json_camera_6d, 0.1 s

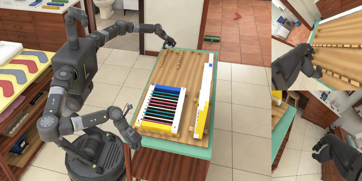R -3 289 1285, 4 78 63, 81 34 -47, 9, tips 15 29 125, 24 51 126, 7 55 125, -10 43 56, -21 41 51. L 286 -358 2133, 3 78 63, -91 28 -30, 30, tips 16 -16 107, 16 -78 107, 6 -44 75, -10 -40 66, -21 -39 60. Base. Camera 1171, -3 -78 -63
{"right": {"position": [-0.003, 0.289, 1.285], "rotation": [0.584, -0.526, 0.618, 0.811, 0.342, -0.475], "gripper": 0.009, "thumb": [0.015, 0.029, 0.125], "index": [0.024, 0.051, 0.126], "middle": [0.007, 0.055, 0.125], "ring": [-0.010, 0.043, 0.056], "little": [-0.021, 0.041, 0.051]}, "left": {"position": [0.286, -0.358, 2.133], "rotation": [0.409, 0.561, -0.720, -0.912, 0.278, -0.301], "gripper": 0.030, "thumb": [0.016, -0.016, 0.107], "index": [0.016, -0.078, 0.107], "middle": [0.006, -0.044, 0.075], "ring": [-0.010, -0.040, 0.066], "little": [-0.021, -0.039, 0.060]}, "base": [0.000, 0.000, 0.000]}

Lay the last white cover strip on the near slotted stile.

{"right": {"position": [-0.003, 0.288, 1.286], "rotation": [0.584, -0.525, 0.619, 0.811, 0.342, -0.475], "gripper": 0.009, "thumb": [0.015, 0.029, 0.125], "index": [0.025, 0.053, 0.126], "middle": [0.007, 0.055, 0.125], "ring": [-0.010, 0.044, 0.056], "little": [-0.021, 0.041, 0.051]}, "left": {"position": [0.286, -0.358, 2.134], "rotation": [0.409, 0.561, -0.720, -0.912, 0.278, -0.301], "gripper": 0.030, "thumb": [0.016, -0.016, 0.107], "index": [0.016, -0.078, 0.107], "middle": [0.006, -0.044, 0.075], "ring": [-0.010, -0.041, 0.066], "little": [-0.021, -0.039, 0.060]}, "base": [-0.014, 0.049, -0.087]}
